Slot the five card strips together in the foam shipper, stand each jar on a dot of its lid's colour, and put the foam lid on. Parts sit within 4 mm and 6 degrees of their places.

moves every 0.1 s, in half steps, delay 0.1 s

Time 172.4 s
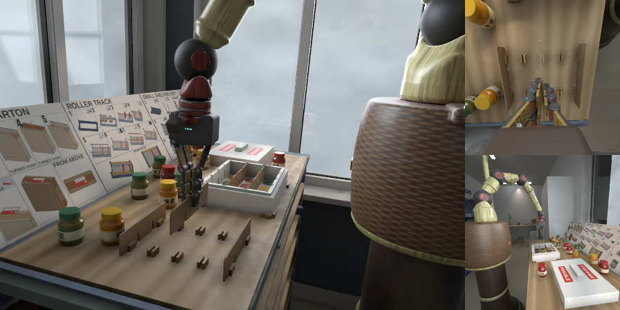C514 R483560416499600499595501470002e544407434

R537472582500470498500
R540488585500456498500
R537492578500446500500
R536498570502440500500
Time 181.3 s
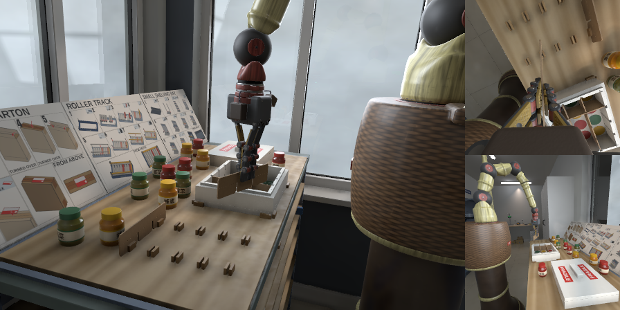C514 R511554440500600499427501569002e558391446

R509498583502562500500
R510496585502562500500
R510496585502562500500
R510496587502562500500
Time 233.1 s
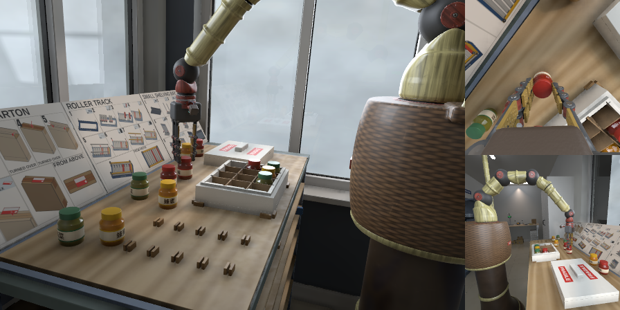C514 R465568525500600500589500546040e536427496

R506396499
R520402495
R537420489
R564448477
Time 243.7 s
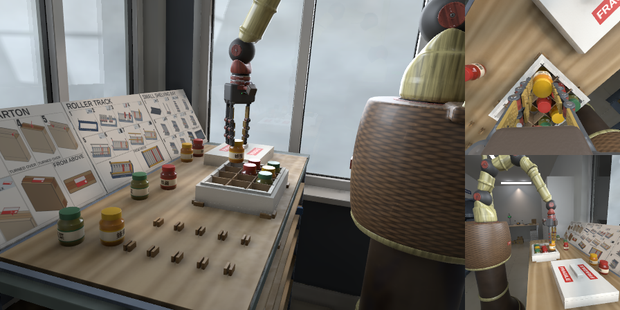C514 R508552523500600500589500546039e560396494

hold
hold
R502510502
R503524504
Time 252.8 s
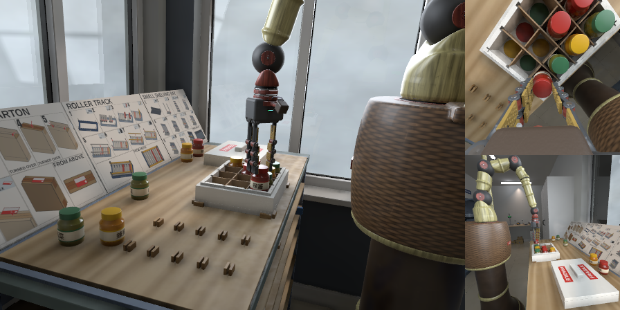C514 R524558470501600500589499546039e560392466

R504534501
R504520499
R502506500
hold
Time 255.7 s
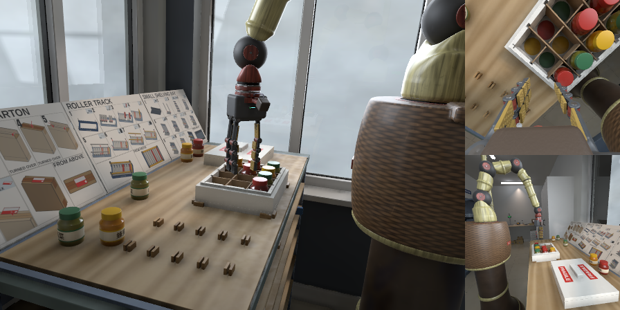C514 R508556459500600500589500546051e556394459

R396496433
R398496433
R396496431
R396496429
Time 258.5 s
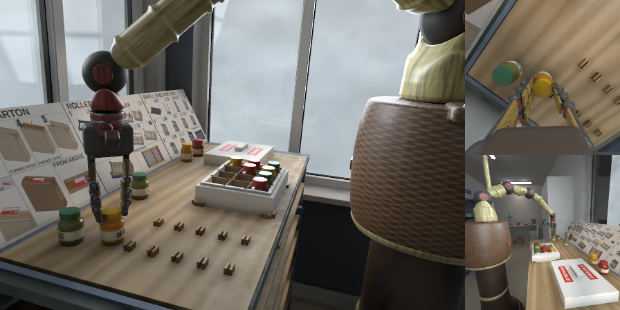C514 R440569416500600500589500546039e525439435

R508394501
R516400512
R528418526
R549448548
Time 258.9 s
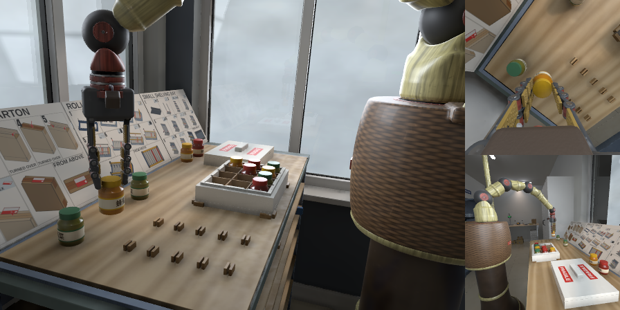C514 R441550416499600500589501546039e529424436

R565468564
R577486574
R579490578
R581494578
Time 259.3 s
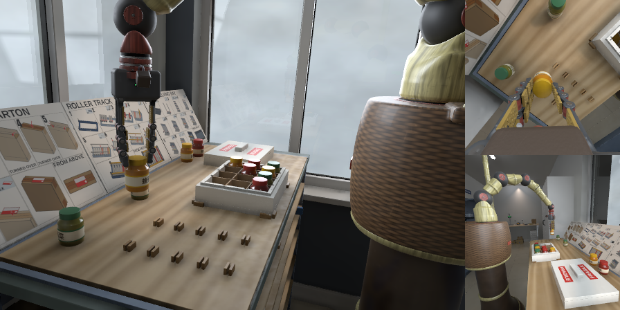C514 R453543429499600500589501546039e537409443

R579494576
R579496576
R579496576
R581496578
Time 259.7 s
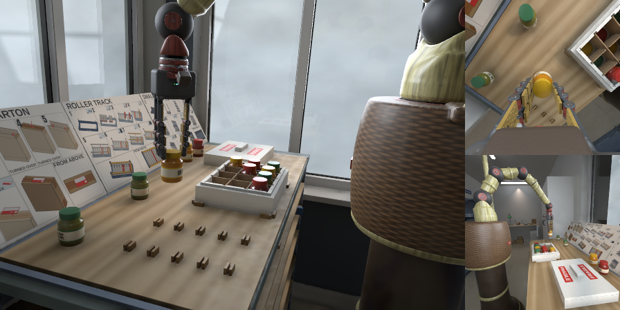C514 R470543445499600500589501546039e545399451

R579494578
R579494578
R579494578
R579496576
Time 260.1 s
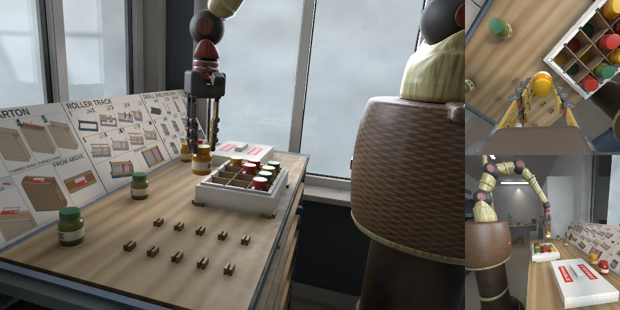C514 R486543462499600500589501546039e553392460

R579496576
R579496576
R579500576
R569512565
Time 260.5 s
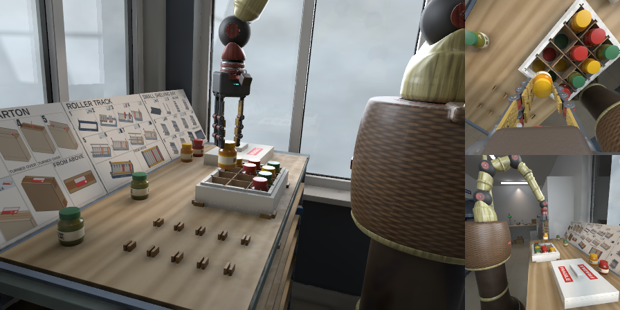C514 R503543478499600500589501546039e561387469

R554526553
R532534530
R512534513
R504522501
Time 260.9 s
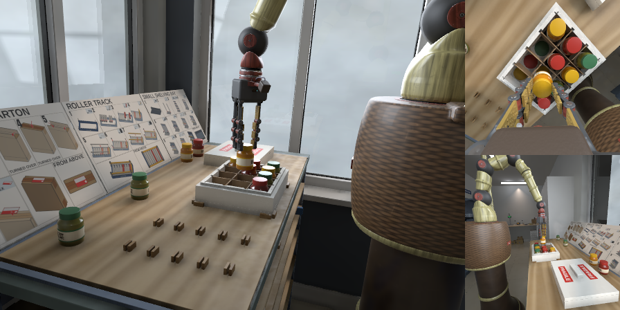C514 R514548489499600500589501546039e564388476

hold
hold
hold
hold
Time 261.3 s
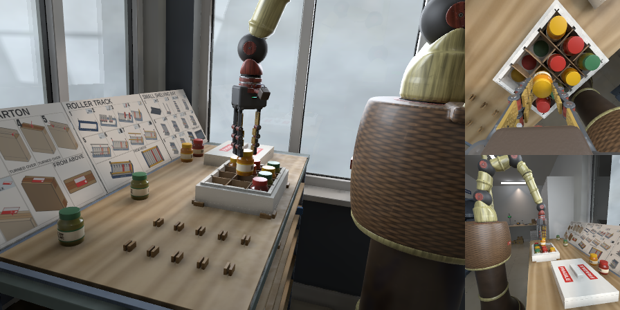C514 R514552489500600500589500546039e562390476

hold
R500510500
R500524500
R502534500
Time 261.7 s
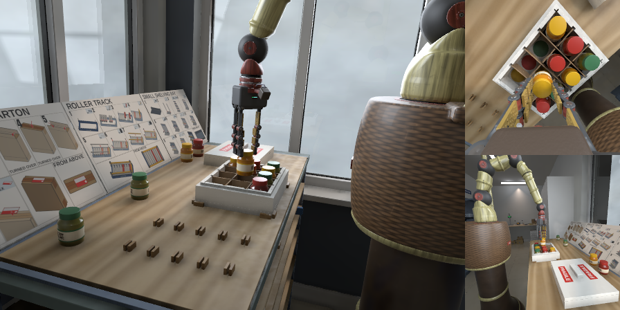C514 R514552489500600500589500546039e561391476

R500536502
R504542501
R504542501
R504532499500500500500
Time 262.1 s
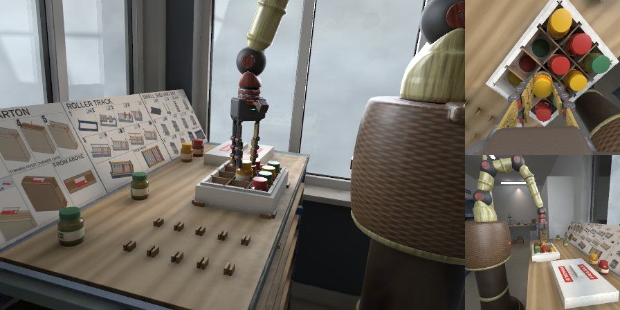C514 R514560489500600500589500546039e556397478

R504518499
R502504502
R502498502
hold
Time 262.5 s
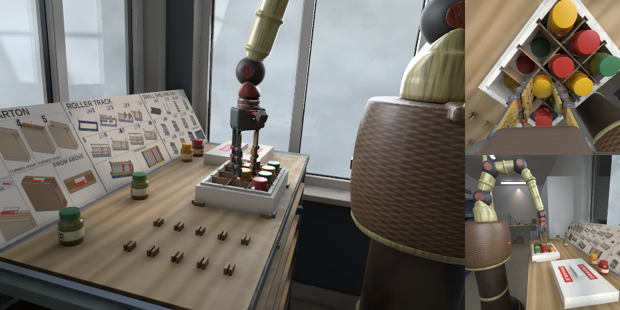C514 R514567489500600500589500546039e553401478

hold
R502500500500500500512
hold
hold
hold
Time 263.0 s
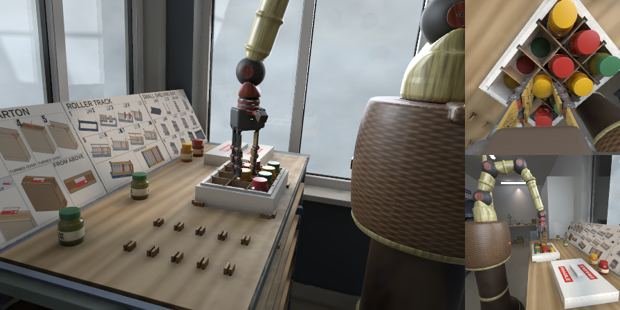C514 R514567489500600500589500546039e553401478

hold
hold
R504496501
hold
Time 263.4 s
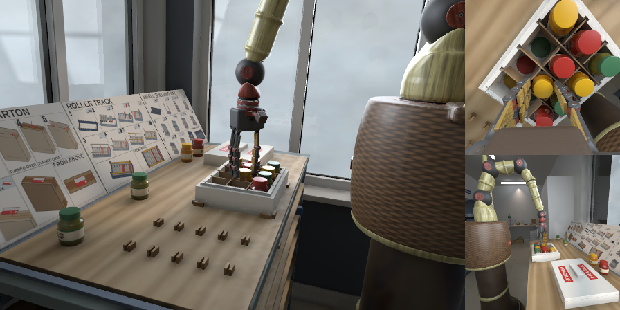C514 R514567489500600500589500546052e553402478

R504482501
R502460500
R488446500
R467448496
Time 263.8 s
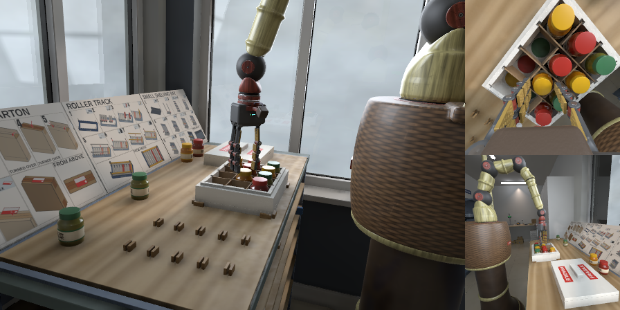C514 R514562489500600500589500546052e555399478

R436462491500500500508
R401478487
R379488484
R371494483
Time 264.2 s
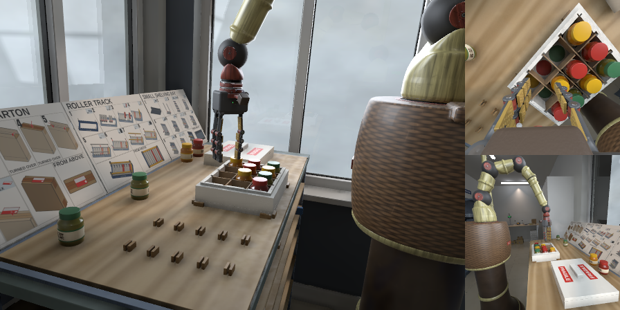C514 R497556487500600501589500546052e553397475

R373496483
R375496483
R375496483
R373496483
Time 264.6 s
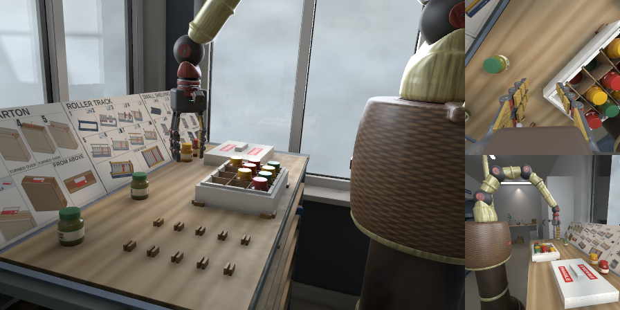C514 R469556483501600500589499546060e541407472

R377502485
R387510485
R414520488
R449526493
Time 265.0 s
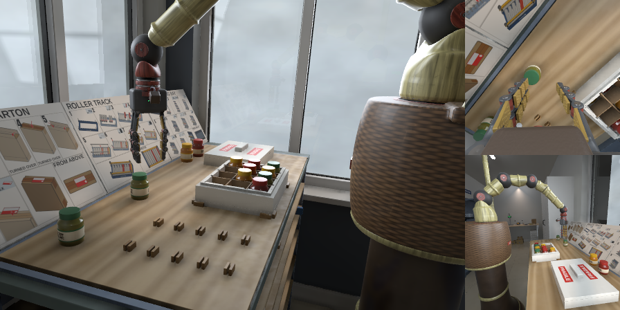C514 R443558479501600500589499546060e529424470

R480520499
R496506501
hold
hold
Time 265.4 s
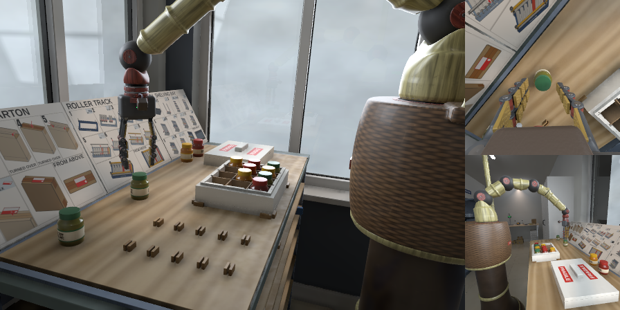C514 R438561479500600500589500546060e525432469

hold
R502518502
R504536501500500500492
R506542501
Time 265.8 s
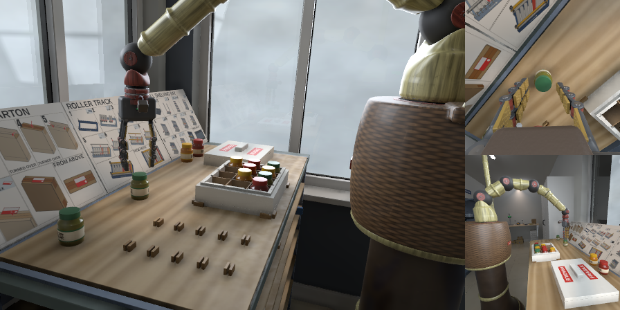C514 R438564479500600500589500546060e525433469

R502530502500500500472
R504516501
hold
R506496499
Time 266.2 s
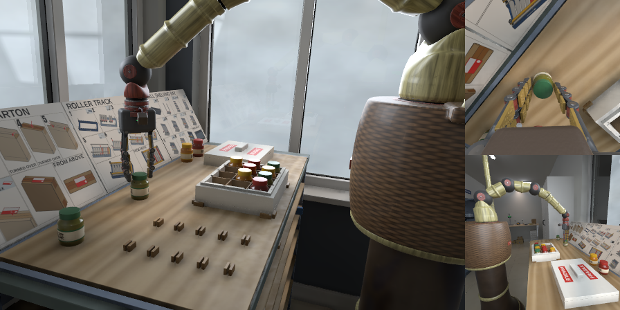C514 R438571479501600500589499546044e523439469

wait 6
R504496499
hold
hold
R504470499
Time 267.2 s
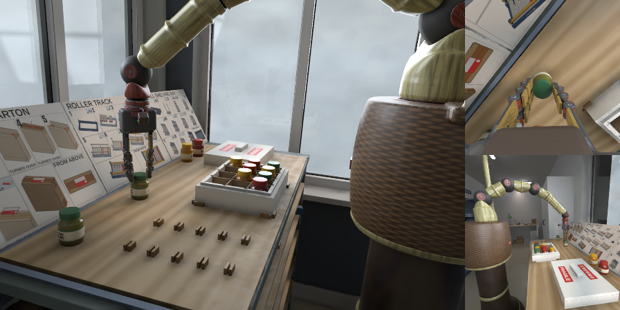C514 R439571479500600500589499546039e523439469

R504440499
R500404502
R506392503
R519398509
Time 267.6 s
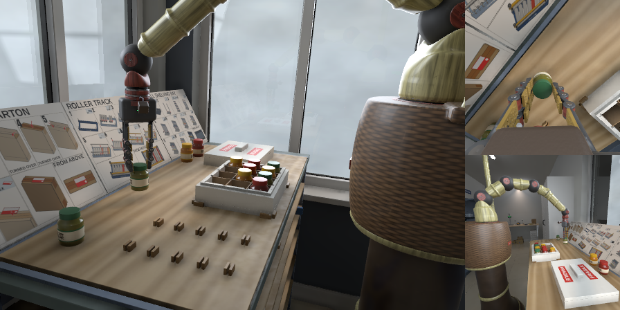C514 R439563479500600500589500546039e526431469

R539420519
R567450531
R588472540
R601486545
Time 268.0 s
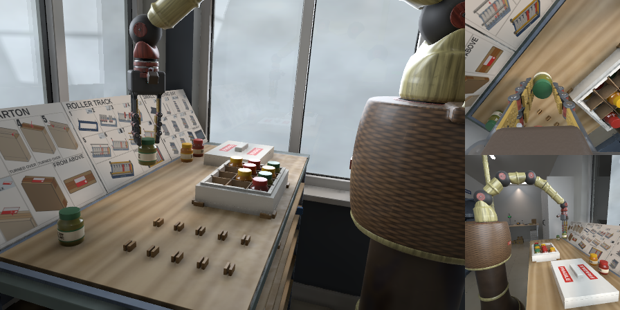C514 R444545481500600500589500546039e533415471

R603490546
R603494546
R603496546500500498500
R603496546
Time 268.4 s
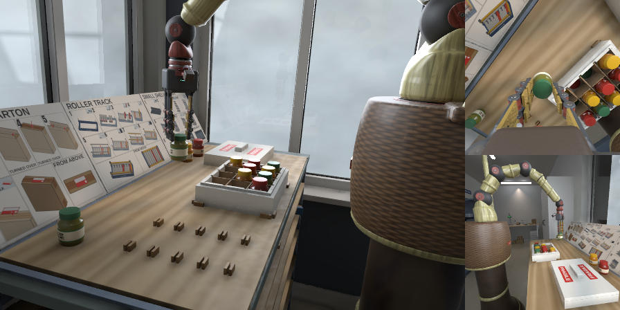C514 R465543491500600500589500546039e544402476

R605496546
R603496546
R601498545
R590512538
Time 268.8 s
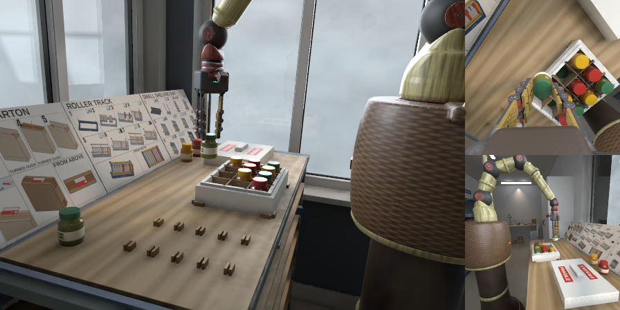C514 R489543502499600500589501546039e555394481

R571524531
R543534518
R517534508
R506522501
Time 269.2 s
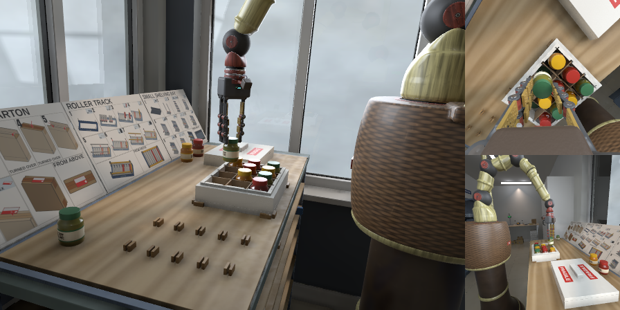C514 R504548508500600500589500546039e559393486

R502504500
hold
hold
R504496501
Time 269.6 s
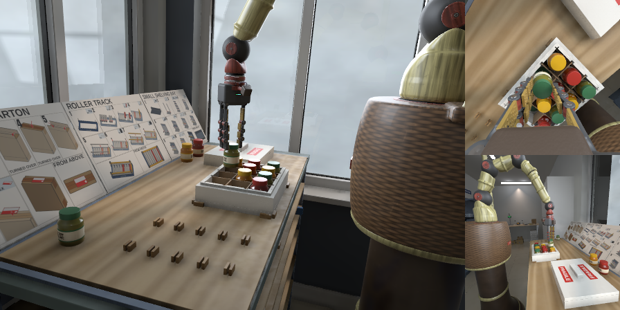C514 R504552508500600500589499546039e558395486

hold
R500498502
hold
R502496502
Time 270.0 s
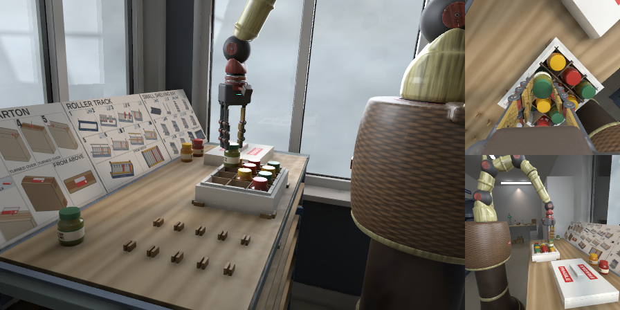C514 R504552508500600500589500546039e558395486

hold
hold
R504510501
R504524501
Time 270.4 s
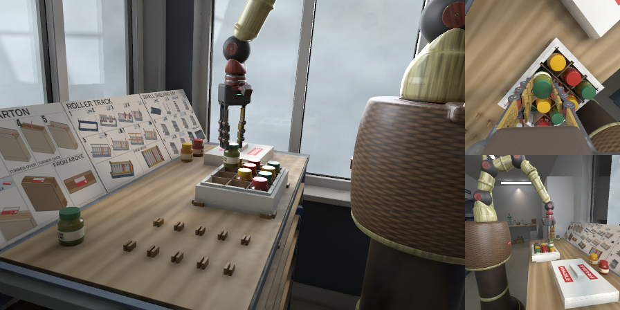C514 R504552508500600500589500546039e558395487

R504534501
R500536502
R504542499
R506542499
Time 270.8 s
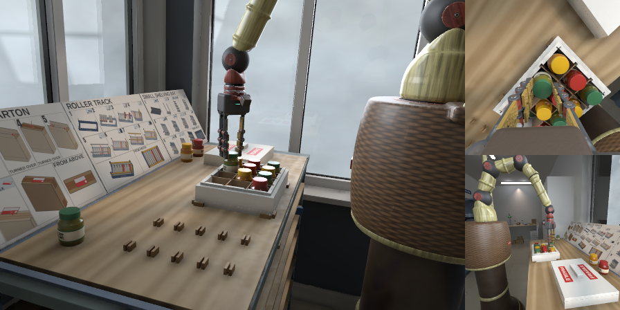C514 R504561509501600500589499546039e554400488

R504532499
R502518500
hold
hold
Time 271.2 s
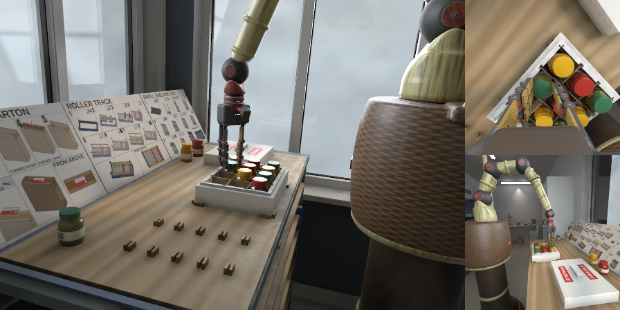C514 R504567508501600500589499546039e551406489

R502500502498500502512
hold
R502500502500500500500
hold
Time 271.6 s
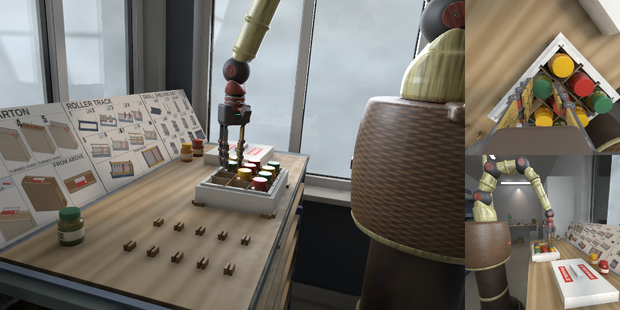C514 R504567509500600500589500546039e551406490

hold
hold
hold
hold
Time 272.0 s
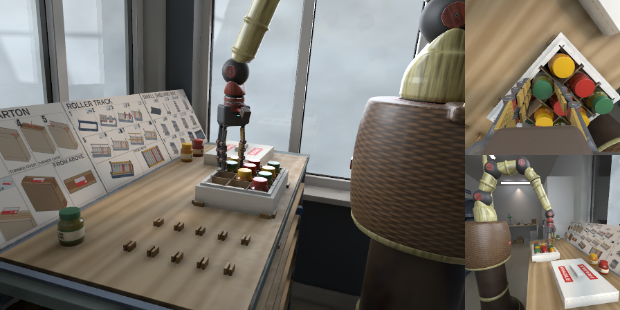C514 R504568509500600500589500546052e551406490

R502492500
R502472500
R500452498
R492444487
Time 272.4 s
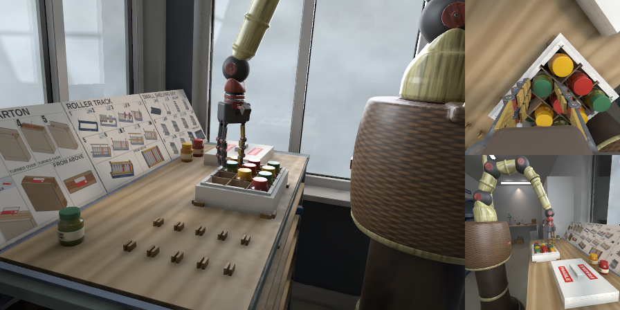C514 R504564509500600500589500546052e552405489

R480450470500498500508
R454464446500490500500
R433480424500482500500
R421492412502470500500
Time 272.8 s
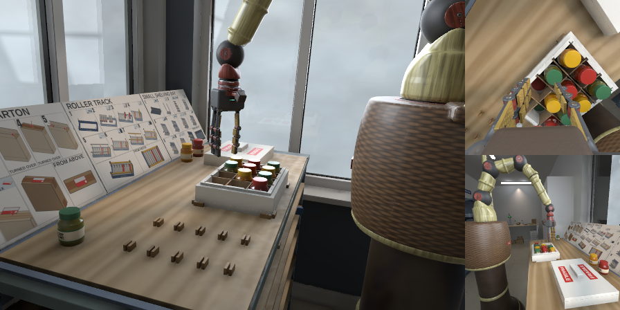C514 R497555500499600500587500550052e553399483

R419496406502462502500
R418496404501454504500
R421494406501450504500
R421494406501448504500
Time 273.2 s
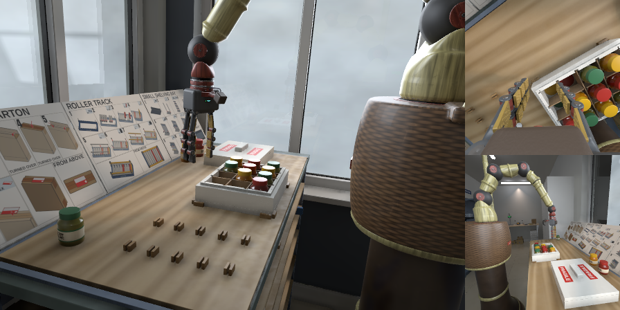C514 R479555480499600502568499573060e545403471

R419496406501444504500
R417498406499442504500
R416496404499444506500
R416496404499446506500
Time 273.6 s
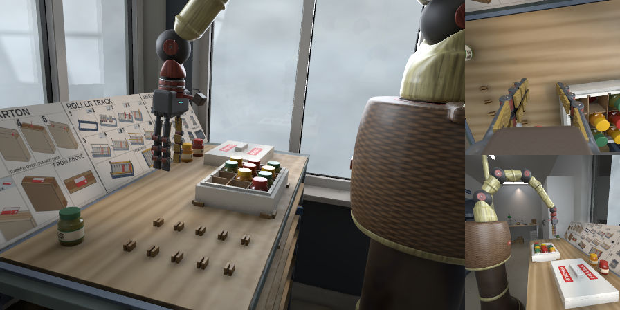C514 R461555459496600502534499594060e538409459

R418496404499448506500
R419496406499452506500
R419496406499456504500
R419496406499462504500
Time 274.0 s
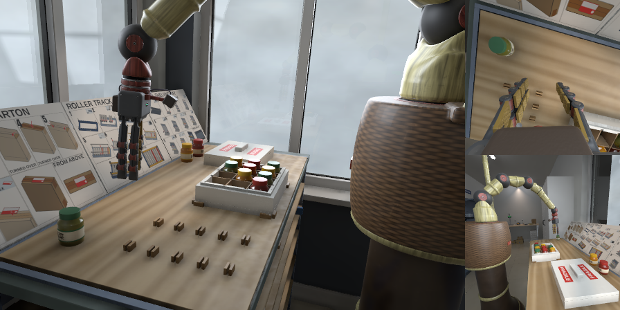C514 R442555439493600500497499600060e531419449

R421498408499470504500
R426504415499484504500
R437514426
R459522449
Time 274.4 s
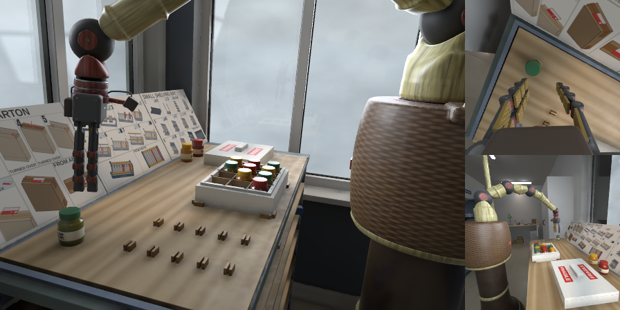C514 R425556419492600499479499598060e524435439

R478524473
R493512493
hold
hold
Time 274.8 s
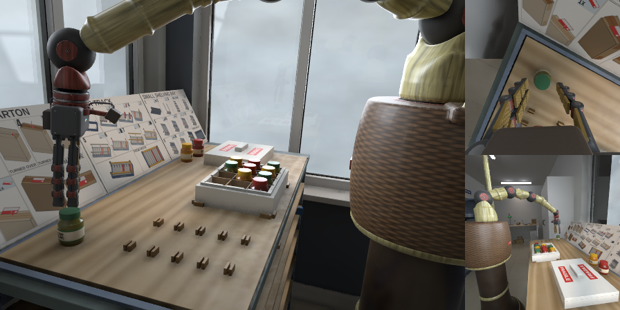C514 R420561414492600499479500598060e521448435

hold
R502520498
R499542496498500500492
R500548498
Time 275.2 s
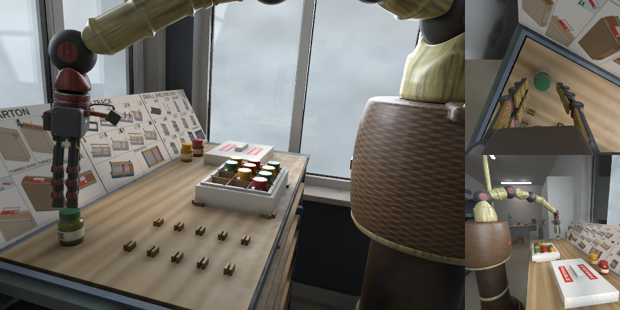C514 R420563413491600498479500598060e521449435

R498534500500500502472
R504516501
R506502501
hold
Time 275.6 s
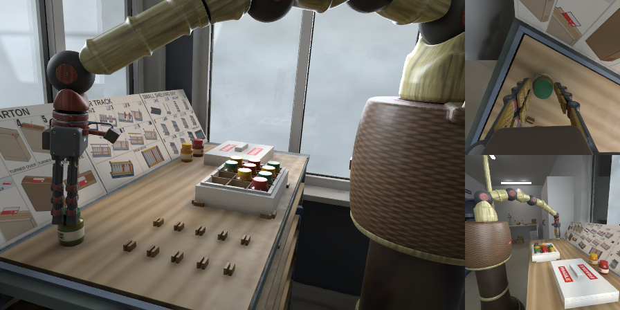C514 R419571413491600498479500598047e520457435

hold
hold
R506470501
R506438501
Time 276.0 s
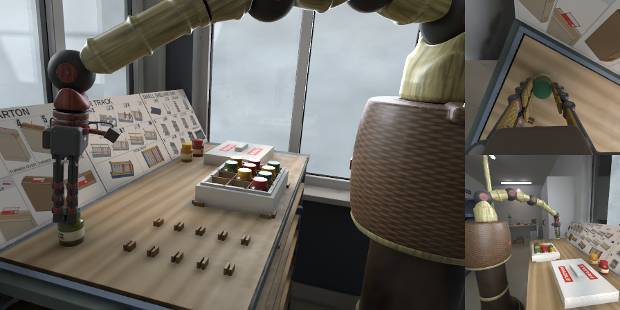C514 R419570413491600498479500598040e520457435

R502402502
R509388505
R522396513
R540420527
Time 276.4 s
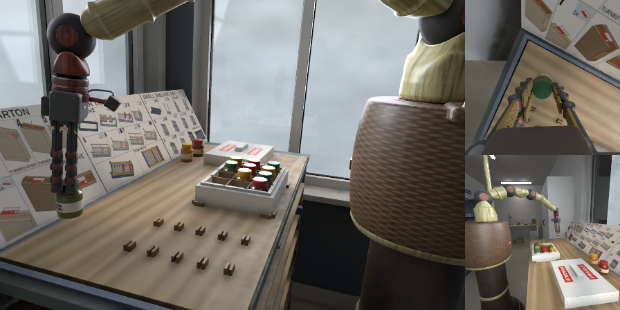C514 R420552414490600498479500598040e522443435

R566452543
R584472557
R597486563500502498500
R598490565500506498500
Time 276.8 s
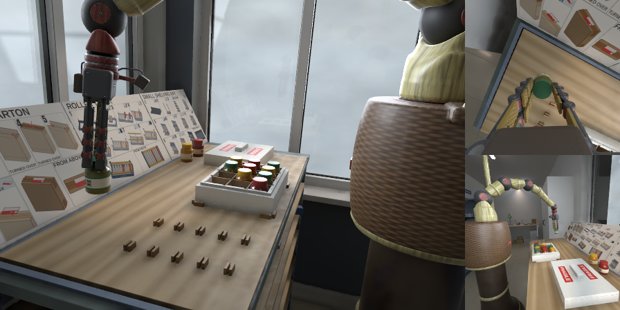C514 R434543423490599498480500598040e529421440

R598494565499520496500
R596496566501536496500
R595496564502548498500
R597496563502554498500
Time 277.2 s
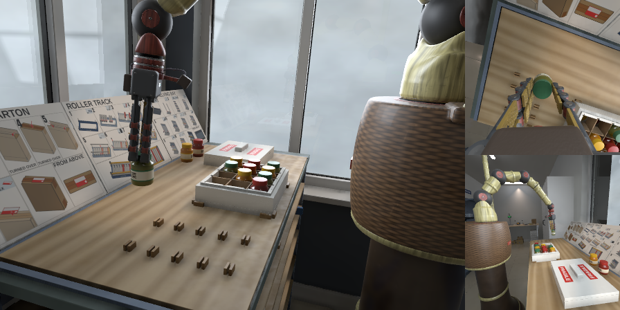C514 R454543437490600499498500600040e539406446

R595496562500558498500
R593496562500562498500
R589496563500564498500
R589496561502562498500
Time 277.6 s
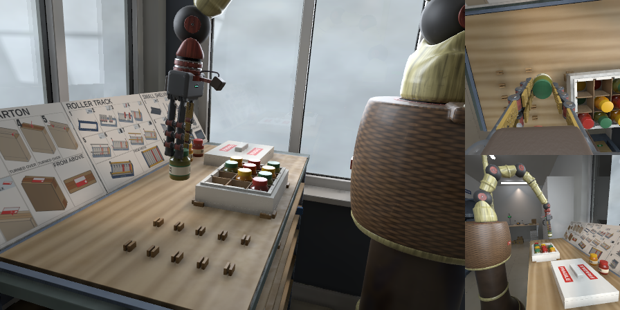C514 R474543450491600503541501591040e549396452

R591496560502560498500
R595494562502560498500
R597496563500556498500
R595500564500548498500
